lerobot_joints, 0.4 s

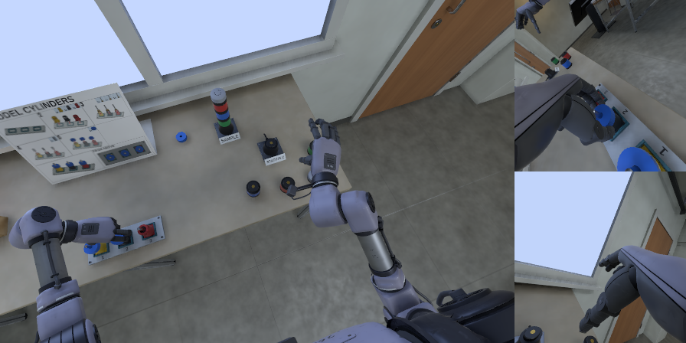R joints -19 14 140 148 50 -125, 457 -265 1124, 72 -12 -68, 57 -46 68, 96, tips 15 -12 123, 26 105 124, 5 106 125, -16 106 122, -40 102 103. L joints 20 30 71 64 -106 -106, 429 412 911, 0 0 -100, 23 97 0, 41, tips 19 -18 124, 23 -74 125, 5 -73 125, -12 -43 56, -28 -40 51. Torso joints 598. Base. Camera 213 -19 1685, 34 -12 -93, -34 -94 0
{"right_j1.pos": -18.9, "right_j2.pos": 13.9, "right_j3.pos": 140.1, "right_j4.pos": 148.2, "right_j5.pos": 50.0, "right_j6.pos": -125.1, "right_grip.pos": 100, "right_thumb_x.pos": 15.0, "right_thumb_y.pos": -12.1, "right_thumb_z.pos": 123.1, "right_index_x.pos": 25.9, "right_index_y.pos": 105.4, "right_index_z.pos": 124.4, "right_middle_x.pos": 5.0, "right_middle_y.pos": 106.3, "right_middle_z.pos": 125.3, "right_ring_x.pos": -16.1, "right_ring_y.pos": 106.2, "right_ring_z.pos": 121.7, "right_little_x.pos": -39.7, "right_little_y.pos": 102.0, "right_little_z.pos": 103.2, "left_j1.pos": 19.7, "left_j2.pos": 30.1, "left_j3.pos": 71.3, "left_j4.pos": 63.6, "left_j5.pos": -105.9, "left_j6.pos": -106.1, "left_grip.pos": 43, "left_thumb_x.pos": 18.7, "left_thumb_y.pos": -17.7, "left_thumb_z.pos": 124.3, "left_index_x.pos": 22.9, "left_index_y.pos": -73.6, "left_index_z.pos": 125.1, "left_middle_x.pos": 5.0, "left_middle_y.pos": -73.4, "left_middle_z.pos": 124.9, "left_ring_x.pos": -11.7, "left_ring_y.pos": -42.5, "left_ring_z.pos": 55.7, "left_little_x.pos": -27.7, "left_little_y.pos": -39.8, "left_little_z.pos": 50.8, "t1.pos": 597.7, "forward.pos": 0.0, "left.pos": 0.0, "turn_left.pos": 0.0}

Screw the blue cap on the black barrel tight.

{"right_j1.pos": -18.9, "right_j2.pos": 13.8, "right_j3.pos": 140.1, "right_j4.pos": 148.2, "right_j5.pos": 50.0, "right_j6.pos": -125.1, "right_grip.pos": 100, "right_thumb_x.pos": 15.0, "right_thumb_y.pos": -12.0, "right_thumb_z.pos": 123.1, "right_index_x.pos": 25.9, "right_index_y.pos": 105.4, "right_index_z.pos": 124.4, "right_middle_x.pos": 5.0, "right_middle_y.pos": 106.3, "right_middle_z.pos": 125.3, "right_ring_x.pos": -16.1, "right_ring_y.pos": 106.2, "right_ring_z.pos": 121.8, "right_little_x.pos": -39.7, "right_little_y.pos": 102.0, "right_little_z.pos": 103.2, "left_j1.pos": 14.3, "left_j2.pos": 34.2, "left_j3.pos": 79.3, "left_j4.pos": 70.2, "left_j5.pos": -98.0, "left_j6.pos": -91.7, "left_grip.pos": 65, "left_thumb_x.pos": 14.7, "left_thumb_y.pos": -5.2, "left_thumb_z.pos": 123.4, "left_index_x.pos": 24.1, "left_index_y.pos": -85.5, "left_index_z.pos": 125.1, "left_middle_x.pos": 5.0, "left_middle_y.pos": -85.5, "left_middle_z.pos": 124.7, "left_ring_x.pos": -11.7, "left_ring_y.pos": -39.9, "left_ring_z.pos": 62.4, "left_little_x.pos": -27.7, "left_little_y.pos": -38.7, "left_little_z.pos": 54.9, "t1.pos": 597.8, "forward.pos": 0.0, "left.pos": 0.1, "turn_left.pos": 0.0}
